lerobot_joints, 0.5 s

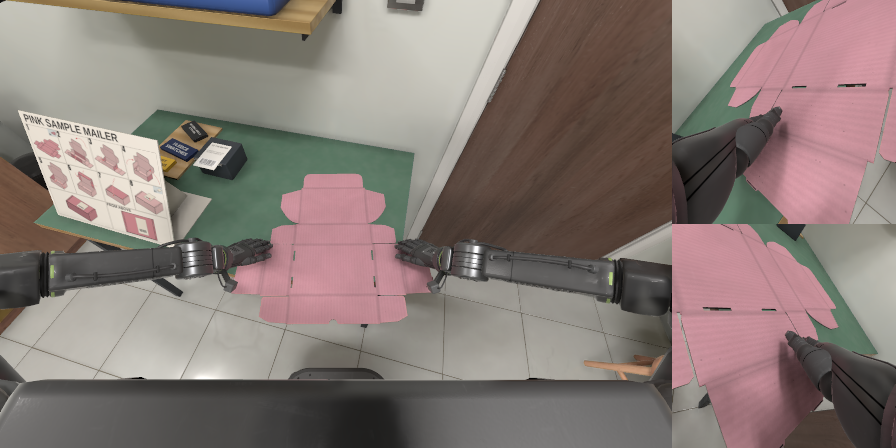R joints 55 61 -102 109 26 -34 52, 411 -220 780, -8 -6 -99, 87 49 -10, 25, tips 47 87 63, 22 120 81, 4 129 86, -15 121 82, -34 104 70. L joints 62 62 -111 108 27 -30 53, 412 236 781, -9 5 -99, -86 50 11, 26, tips 47 -87 62, 23 -122 80, 4 -129 85, -15 -121 82, -34 -103 72. Torso joints 780. Base. Head 0 56. Camera 124 0 1438, 55 0 -83, 0 -100 0
{"right_j1.pos": 55.3, "right_j2.pos": 60.9, "right_j3.pos": -102.5, "right_j4.pos": 109.3, "right_j5.pos": 25.8, "right_j6.pos": -33.9, "right_j7.pos": 52.3, "right_grip.pos": 31, "right_thumb_x.pos": 46.9, "right_thumb_y.pos": 87.1, "right_thumb_z.pos": 62.8, "right_index_x.pos": 22.5, "right_index_y.pos": 120.4, "right_index_z.pos": 81.2, "right_middle_x.pos": 3.6, "right_middle_y.pos": 128.5, "right_middle_z.pos": 85.6, "right_ring_x.pos": -14.5, "right_ring_y.pos": 121.2, "right_ring_z.pos": 82.1, "right_little_x.pos": -33.6, "right_little_y.pos": 104.3, "right_little_z.pos": 70.5, "left_j1.pos": 62.2, "left_j2.pos": 61.9, "left_j3.pos": -110.7, "left_j4.pos": 108.4, "left_j5.pos": 26.8, "left_j6.pos": -29.8, "left_j7.pos": 53.4, "left_grip.pos": 32, "left_thumb_x.pos": 46.7, "left_thumb_y.pos": -87.1, "left_thumb_z.pos": 62.2, "left_index_x.pos": 22.6, "left_index_y.pos": -121.7, "left_index_z.pos": 80.2, "left_middle_x.pos": 4.4, "left_middle_y.pos": -128.9, "left_middle_z.pos": 85.5, "left_ring_x.pos": -14.5, "left_ring_y.pos": -121.4, "left_ring_z.pos": 82.1, "left_little_x.pos": -33.7, "left_little_y.pos": -103.2, "left_little_z.pos": 71.8, "t1.pos": 779.8, "forward.pos": 0.0, "left.pos": 0.0, "turn_left.pos": 0.0, "pan.pos": 0.1, "tilt.pos": 56.2}

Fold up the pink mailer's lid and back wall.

{"right_j1.pos": 59.6, "right_j2.pos": 59.6, "right_j3.pos": -104.4, "right_j4.pos": 101.4, "right_j5.pos": 33.4, "right_j6.pos": -23.3, "right_j7.pos": 43.8, "right_grip.pos": 30, "right_thumb_x.pos": 46.5, "right_thumb_y.pos": 86.6, "right_thumb_z.pos": 62.9, "right_index_x.pos": 22.5, "right_index_y.pos": 120.4, "right_index_z.pos": 81.2, "right_middle_x.pos": 4.2, "right_middle_y.pos": 128.4, "right_middle_z.pos": 85.7, "right_ring_x.pos": -14.6, "right_ring_y.pos": 121.4, "right_ring_z.pos": 82.0, "right_little_x.pos": -33.5, "right_little_y.pos": 105.0, "right_little_z.pos": 70.2, "left_j1.pos": 50.3, "left_j2.pos": 55.1, "left_j3.pos": -101.5, "left_j4.pos": 116.1, "left_j5.pos": 2.0, "left_j6.pos": -45.9, "left_j7.pos": 74.6, "left_grip.pos": 32, "left_thumb_x.pos": 46.8, "left_thumb_y.pos": -87.1, "left_thumb_z.pos": 62.2, "left_index_x.pos": 22.7, "left_index_y.pos": -122.9, "left_index_z.pos": 79.3, "left_middle_x.pos": 3.7, "left_middle_y.pos": -128.8, "left_middle_z.pos": 85.5, "left_ring_x.pos": -14.6, "left_ring_y.pos": -121.5, "left_ring_z.pos": 81.9, "left_little_x.pos": -33.7, "left_little_y.pos": -103.1, "left_little_z.pos": 71.9, "t1.pos": 780.3, "forward.pos": 0.0, "left.pos": 0.2, "turn_left.pos": 0.0, "pan.pos": 0.0, "tilt.pos": 56.2}
